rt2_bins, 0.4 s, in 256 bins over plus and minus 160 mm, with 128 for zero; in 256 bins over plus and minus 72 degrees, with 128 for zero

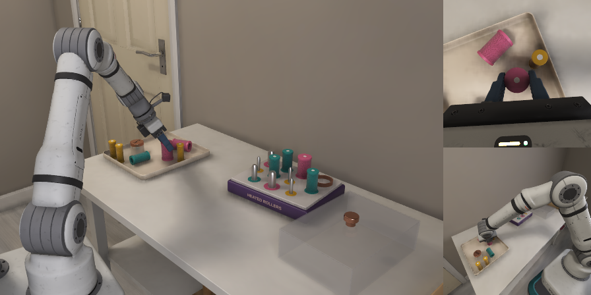R 526 404 55, 49 -5 -87, -11 -99 0, 39. Camera -99 -916 676, 49 77 -40, 84 -54 -1

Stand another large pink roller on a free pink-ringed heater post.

0 128 128 153 128 128 128 178
